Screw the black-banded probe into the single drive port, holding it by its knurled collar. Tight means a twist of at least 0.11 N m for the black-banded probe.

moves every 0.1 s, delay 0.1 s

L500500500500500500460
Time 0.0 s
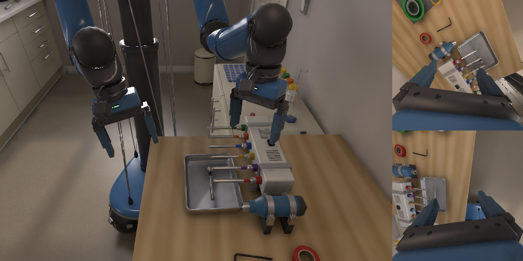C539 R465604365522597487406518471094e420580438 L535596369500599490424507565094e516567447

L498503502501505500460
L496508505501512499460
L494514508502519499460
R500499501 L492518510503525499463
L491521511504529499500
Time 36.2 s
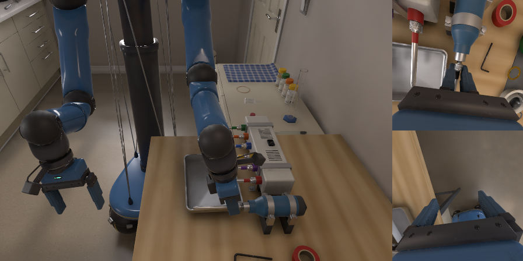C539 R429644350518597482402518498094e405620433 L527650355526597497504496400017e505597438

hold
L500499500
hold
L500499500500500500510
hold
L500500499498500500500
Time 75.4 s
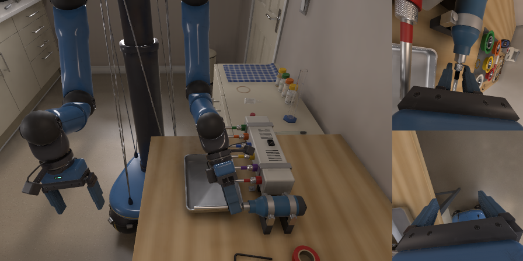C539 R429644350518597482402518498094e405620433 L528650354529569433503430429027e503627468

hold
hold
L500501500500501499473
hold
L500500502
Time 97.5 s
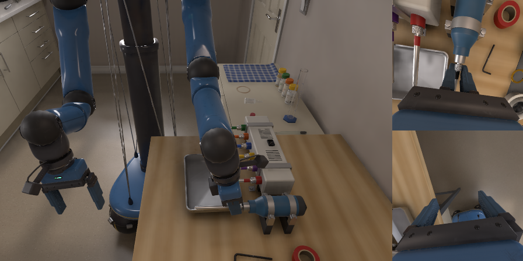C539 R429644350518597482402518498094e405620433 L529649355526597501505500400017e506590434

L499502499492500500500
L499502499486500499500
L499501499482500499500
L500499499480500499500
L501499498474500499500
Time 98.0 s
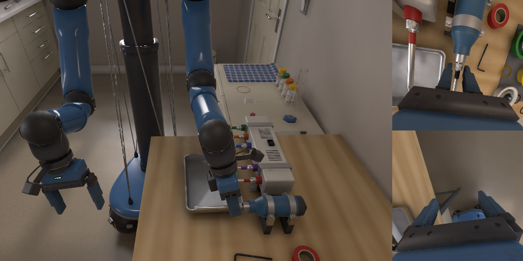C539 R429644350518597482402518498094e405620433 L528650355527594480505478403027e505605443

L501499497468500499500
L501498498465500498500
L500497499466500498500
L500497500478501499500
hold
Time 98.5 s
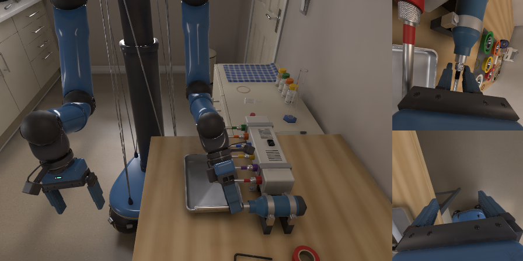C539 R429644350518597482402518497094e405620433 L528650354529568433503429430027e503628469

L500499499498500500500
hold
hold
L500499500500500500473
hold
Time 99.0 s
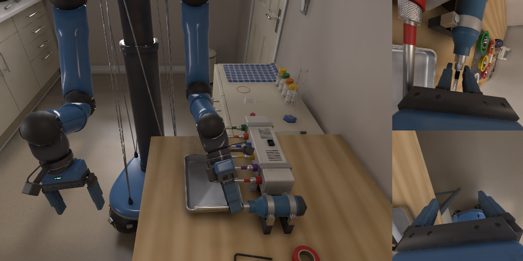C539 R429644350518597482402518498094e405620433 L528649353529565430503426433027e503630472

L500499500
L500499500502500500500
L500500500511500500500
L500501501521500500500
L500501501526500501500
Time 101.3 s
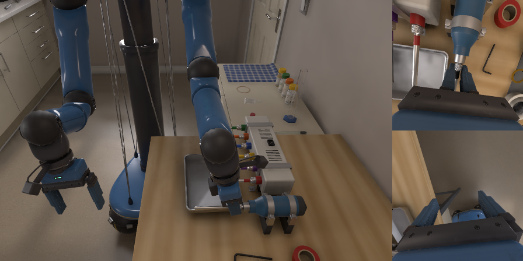C539 R429644350518597482402518498094e405620433 L528650355526597501505500400017e506590434

L500499499500500500510
L500499499498500500500
L500500498492500499500
L500500498485500499500
L500500500483500499500
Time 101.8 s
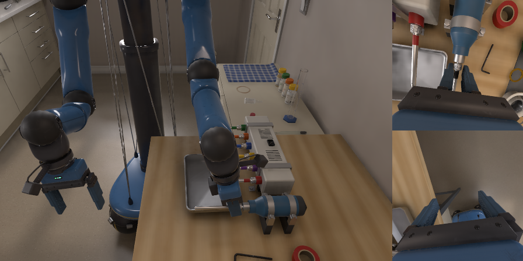C539 R429644350518597482402518498094e405620433 L528649354526596496505495400027e506595436

L500499500482500499500
L500500499475500499500
L500501498468500499500
L500500499465500498500
L501498499466500498500
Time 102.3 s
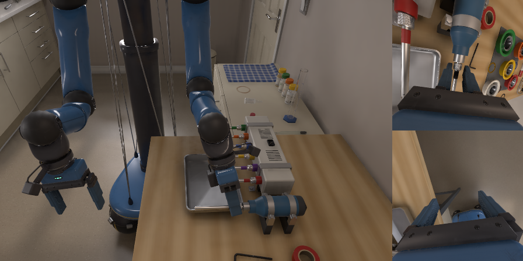C539 R429644350518597482402518498094e405620433 L528650353528585455504453412027e504619457

L500498500478501499500
L500499500491501500500
hold
hold
hold
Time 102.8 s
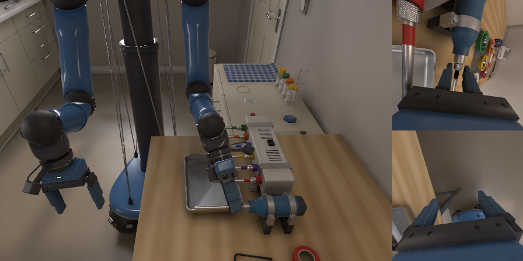C539 R429644350518597482402518498094e405620433 L528649353529565430503426433027e503629472

L500499501
L500499501500500500473
L500500501
L500501501500499500500
hold
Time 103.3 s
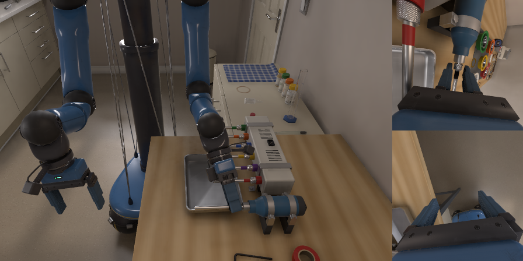C539 R429644350518597482402518498094e405620433 L528649353529565430503426433027e503629472

L500500500506500500500
L500501501516500500500
L499501502524500501500
L499501502527500501500
L499502502528500502500
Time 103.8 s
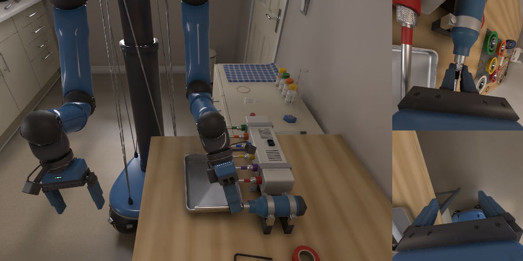C539 R429644350518597482402518498094e405620433 L529649354529578445504442419017e504624463

L499501502527500502500
L500501502525500501500
L500501502521500501500
L499501501518500501500
L499500502514500500500
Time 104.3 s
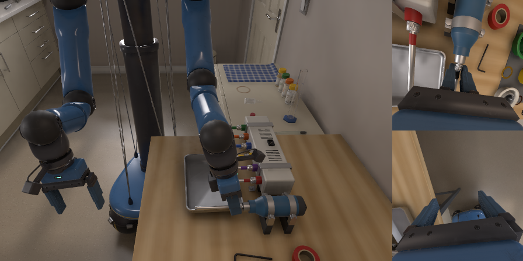C539 R429644350518597482402518498094e405620433 L529650355527596489505487401017e506601441

L499500501507500500500
hold
hold
L500499501499500500510
L500499500498500500500
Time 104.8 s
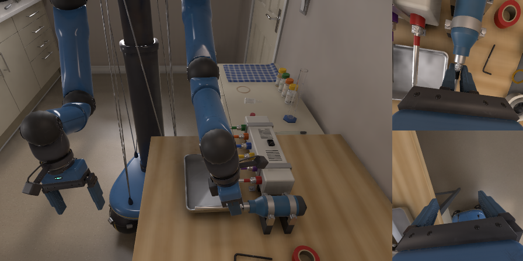C539 R429644350518597482402518498094e405620433 L529650355526596501505500400017e506590434

L500500500492500500500
L500500499485500499500
L500500500483500499500
L500499499481500499500
L501500498474500499500
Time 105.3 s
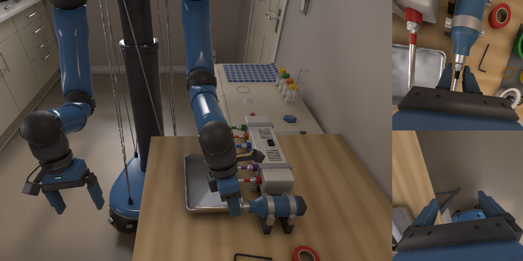C539 R429644350518597482402518498094e405620433 L528650355527595483504482402027e505605443

L501499497467500498500
L500498498464500498500
L500497499466500499500
L500498500479500499500
hold
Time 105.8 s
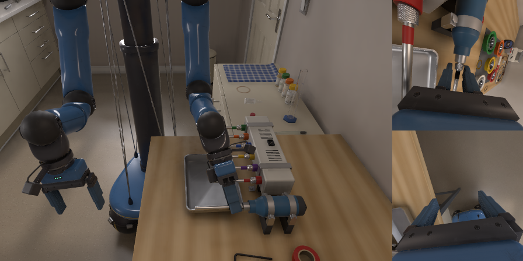C539 R429644350518597482402518498094e405620433 L528649354529570435504431428027e503628469

hold
hold
hold
hold
hold
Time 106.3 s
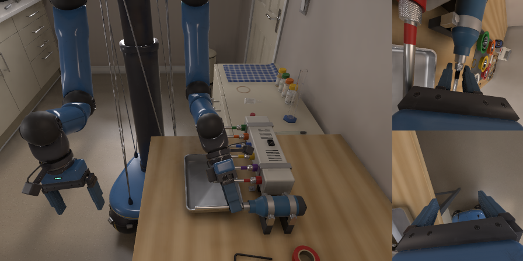C539 R429644350518597482402518498094e405620433 L528649353530566431503427432027e503629472

L501499501
hold
L500500500
hold
hold
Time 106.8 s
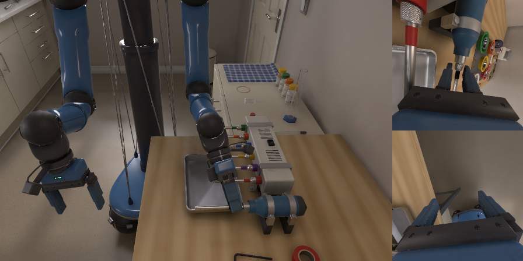C539 R429644350518597482402518498094e405620433 L529649354530565430503427432027e503629472

L500499500499501500473
L500499500499501501500
hold
L500500500502500500500
L500500500511500500500
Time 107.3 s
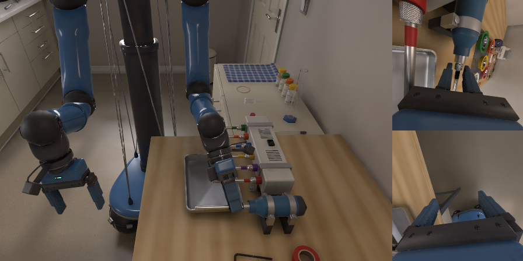C539 R429644350518597482402518498094e405620433 L529649354528565430503426432024e503630472

L500501501522500501500
L500501501526500501500
L500501501527500501500
L500501502527500501500
L500501502526500501500
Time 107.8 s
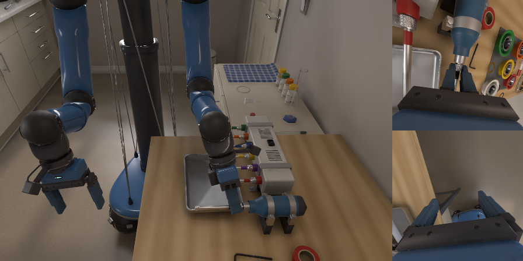C539 R429644350518597482402518498094e405620433 L529649354527589464504462408017e505618455

L500501501522500501500
L500501501518500501500
L500500501516500501500
L500500501510500500500
hold
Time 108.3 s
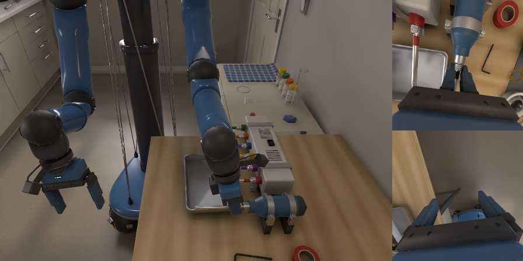C539 R429644350518597482402518498094e405620433 L529650355525597500505499400017e506593436

hold
hold
L500500500500500500500
L500500500500500500510
hold
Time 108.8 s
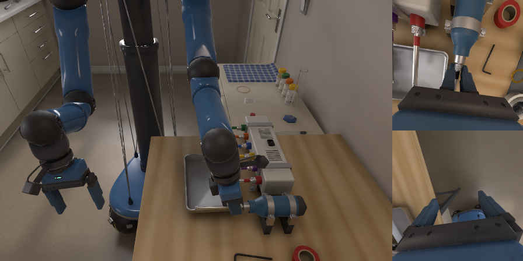C539 R429644350518597482402518498094e405620433 L529650355525597501505500400017e506590434

L499501500499500500500
L499501499493500500500
L500500499486500499500
L501500500483500499500
L500499500481500499500
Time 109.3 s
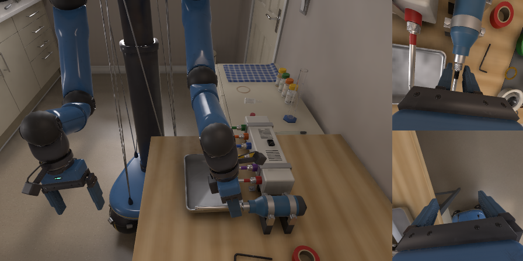C539 R429644350518597482402518498094e405620433 L528650355526596487504486401027e506600440

L500499498475500499500
L500500498468500499500
L501499498465500498500
L501497499465500498500
L500497500477500499500
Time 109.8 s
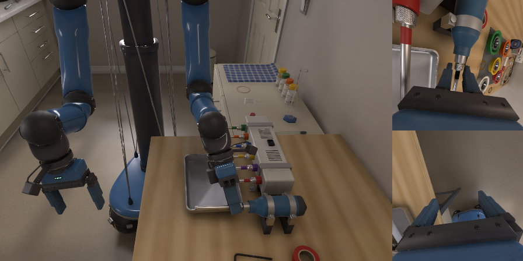C539 R429644350518597482402518498094e405620433 L528649353528574439504436423027e504624463

hold
hold
hold
hold
hold
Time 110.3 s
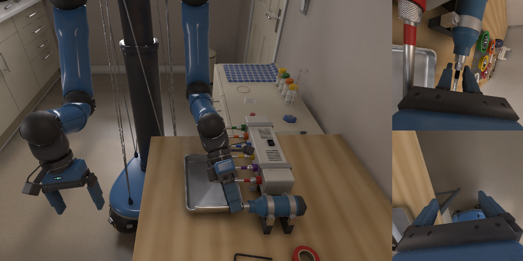C539 R429644350518597482402518498094e405620433 L528649353529566430503426432027e503629472

L500499501499500499473
L500499500
hold
L500500500502500500500
L500501500512500501500
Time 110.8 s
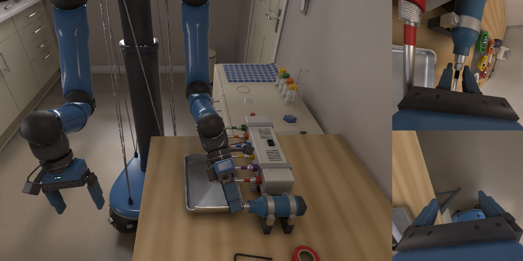C539 R429644350518597482402518498094e405620433 L528649353529565430503426433019e503630472

L500502501522500501500
L500502501526500501500
L500502501526500501500
L500502501526500501500
L500501502526500501500
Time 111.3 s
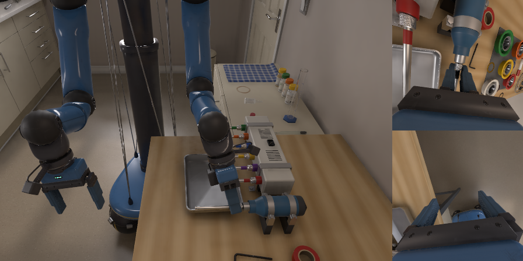C539 R429644350518597482402518497094e405620433 L528649354528589463504461408017e505618455

L500501501523500501500
L500501501520500501500
L500501501516501501500
L500500501509501500500
L500500500503500500500
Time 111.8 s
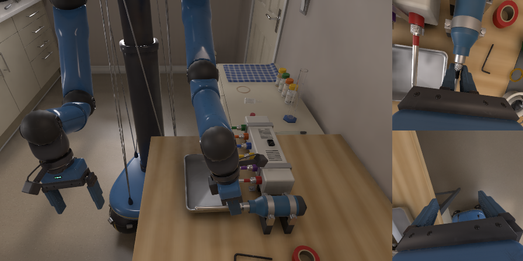C539 R429644350518597482402518498094e405620433 L528650355526597499504498400017e506593436

L500500500
hold
L500500500500500500510
L501500500
L501500500498500500500
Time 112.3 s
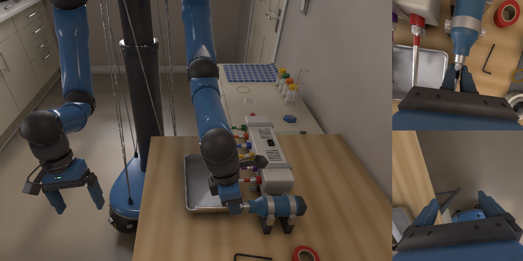C539 R429644350518597482402518498094e405620433 L528650355526597501504500400017e506591434

L501500499492500500500
L501500499485500500500
L501500500482500499500
L500500499481500499500
L500500498475500499500
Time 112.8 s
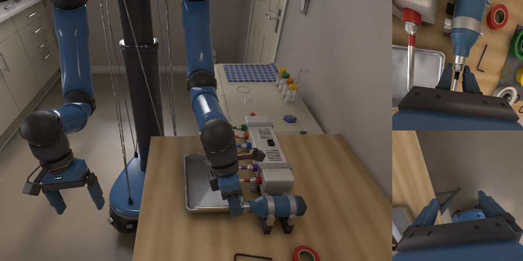C539 R429644350518597482402518498094e405620433 L529650354527594479504477403027e506606444

L500499498468500498500
L500498498464500498500
L500497499466500498500
L500498500479500499500
hold
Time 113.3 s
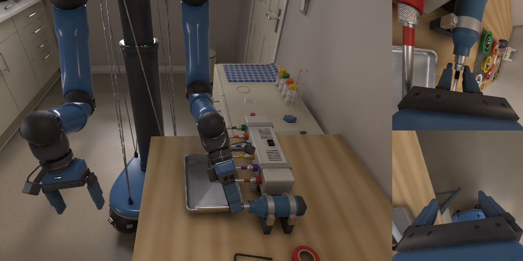C539 R429644350518597482402518498094e405620433 L529649354529567432503428430027e504628469

hold
hold
hold
hold
L500499501500500500473
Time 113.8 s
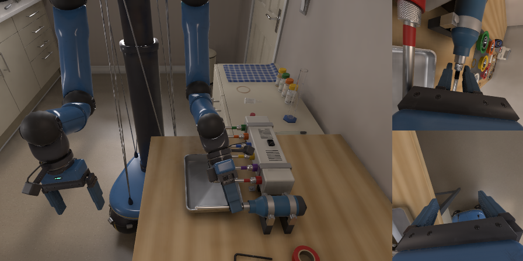C539 R429644350518597482402518498094e405620433 L529649353529565430503426433027e503630472

hold
hold
L500500500502500500500
L500501500511500501500
L500502501521500501500
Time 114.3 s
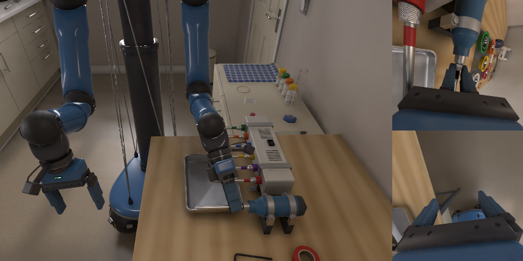C539 R429644350518597482402518498094e405620433 L529649354529568432503429430017e503629471

L500502501526500501500
L500502501527500501500
L500502501527500501500
L500502502526500501500
L500502501522500501500
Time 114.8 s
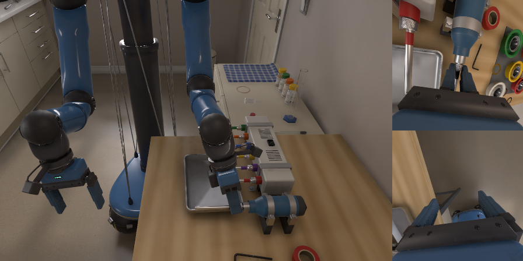C539 R429644350518597482402518498094e405620433 L529649354527592473504471404017e505613450

L500501501519500501500
L500501501516501501500
L500501501510500501500
hold
hold
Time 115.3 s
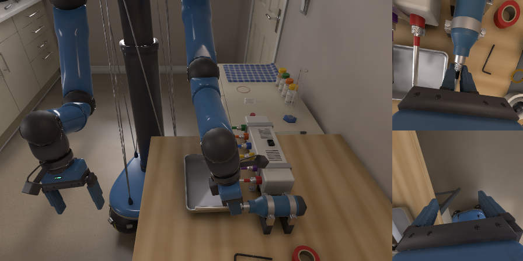C539 R429644350518597482402518498094e405620433 L529650355526597501504500400017e506591434

hold
L500500501500500500510
L500500500498500500500
L500501499492500500500
L501501499485500499500
L501500499482500499500
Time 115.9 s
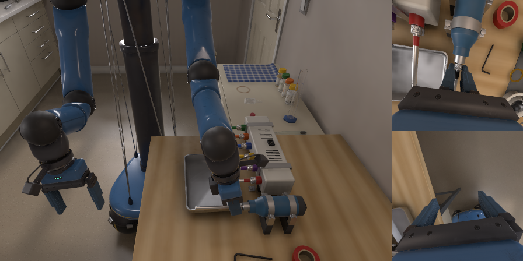C539 R429644350518597482402518498094e405620433 L529650355526597496504495400025e506596437

L500499499480500499500
L500499498474500499500
L500499498468500498500
L501498498465500498500
L501497499466500498500
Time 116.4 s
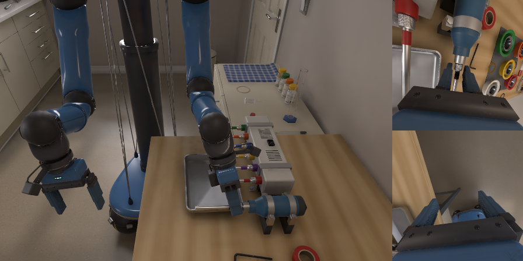C539 R429644350518597482402518498094e405620433 L529650354528585455504452413027e505620458

L500497500478500499500
L500498500
hold
hold
hold
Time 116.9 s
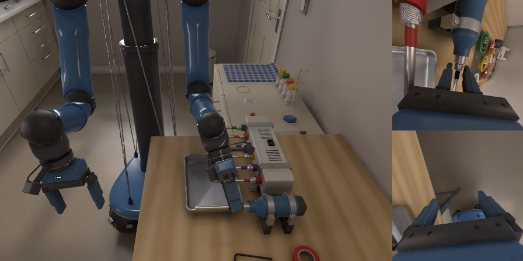C539 R429644350518597482402518498094e405620433 L529649354529565430503426432027e503629472

hold
L500498501499500500473
hold
hold
L500500500502500500500
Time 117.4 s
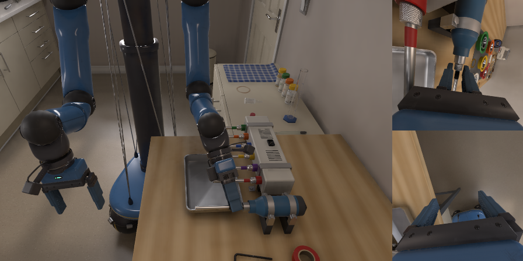C539 R429644350518597482402518498094e405620433 L529649354529565429503426433017e503630472

L500501500512500500500
L500502500522500501500
L500502501526500501500
L500502501526501501500
L500502501527500502500
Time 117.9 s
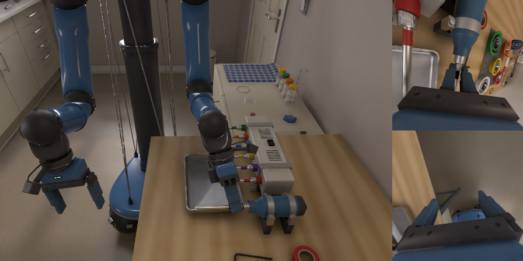C539 R429644350518597482402518498094e405620433 L529649354528582450504447415017e504622460

L500502501526500501500
L500502501522501501500
L500502501519501501500
L500501501517500501500
L500501501510500501500
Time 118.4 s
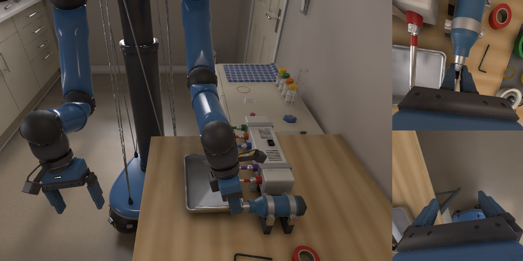C539 R429644350518597482402518498094e405620433 L529649355526596492504490401017e506599439

L500501501503500500500
hold
hold
L500501500500500500510
L500501500498500500500
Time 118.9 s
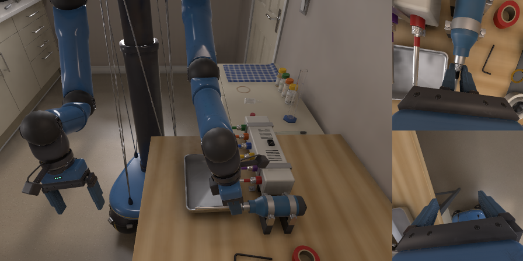C539 R429644350518597482402518498094e405620433 L529649355526597501504499400017e506591434

L500501499492500500500
L500500499485500499500
L500499499482500499500
L500499499479500499500
L500499498473500499500
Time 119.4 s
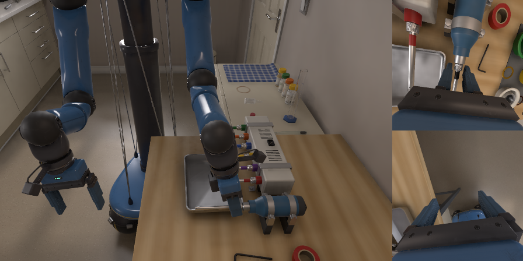C539 R429644350518597482402518498094e405620433 L529650355526595483504481402027e506606444

L500499498467500498500
L501498498464500498500
L501497499467500498500
L500497500480500499500
L500499500
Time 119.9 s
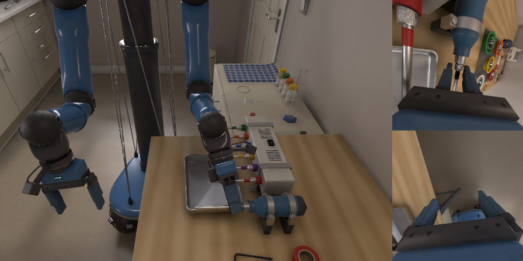C539 R429644350518597482402518498094e405620433 L529649354529569434503430429027e504628470

hold
hold
hold
L500499501500500500473
hold
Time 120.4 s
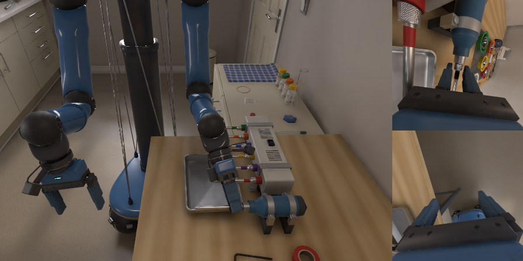C539 R429644350518597482402518498094e405620433 L529649353529565430503426433027e503630472

hold
L500500500
L500500500502500500500
L500501500512500500500
L500502501522500501500
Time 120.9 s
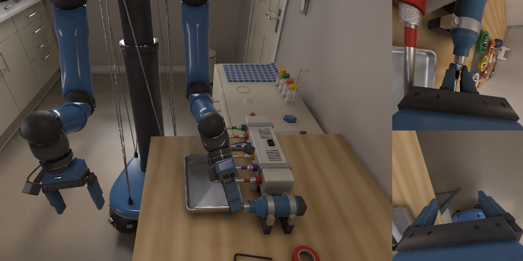C539 R429644350518597482402518498094e405620433 L529649354529566430503427432017e504629472

L500502501526500501500
L500502501527500501500
L500502501527500501500
L500502501526500501500
L500501501522501501500
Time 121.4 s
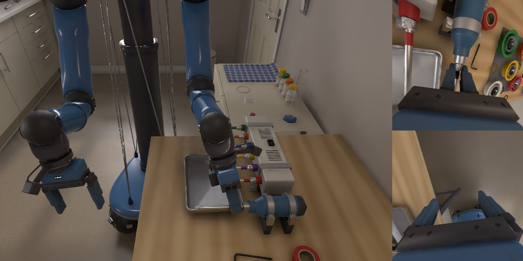C539 R429644350518597482402518498094e405620433 L529649354527591469504467406017e505613450

L500501501518501501500
L500501501516500501500
L500501501510500500500
hold
L500500500501500500500
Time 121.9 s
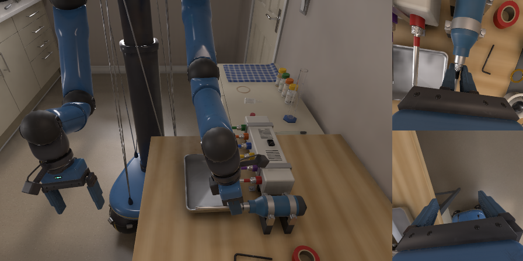C539 R429644350518597482402518498094e405620433 L529649355526597501504499400017e506591434

hold
hold
L500501500499500500510
L500501500498500500500
L500501499492500500500
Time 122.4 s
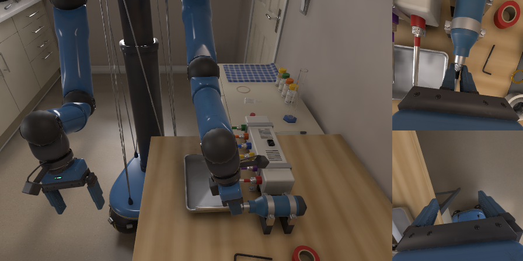C539 R429644350518597482402518498094e405620433 L529649355526597501504500400017e506590434

L500501499486500499500
L500500500483500499500
L500499499481500499500
L501499498475500499500
L500499498468500499500
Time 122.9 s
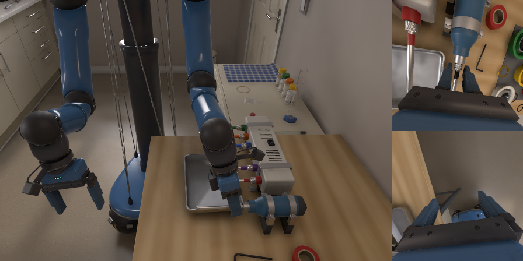C539 R429644350518597482402518498094e405620433 L529650354527593477504475403027e505609446

L500499498465500498500
L501498499466500498500
L500497500477500499500
L500498500
hold
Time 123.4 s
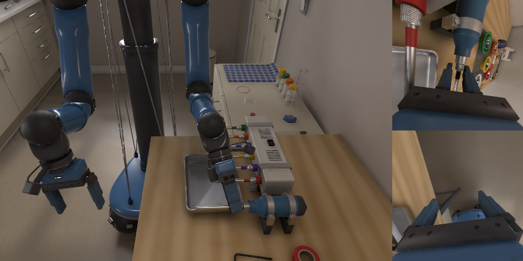C539 R429644350518597482402518497094e405620433 L529649354529567431503428431027e503629471

hold
hold
hold
L500499501499501500473
hold
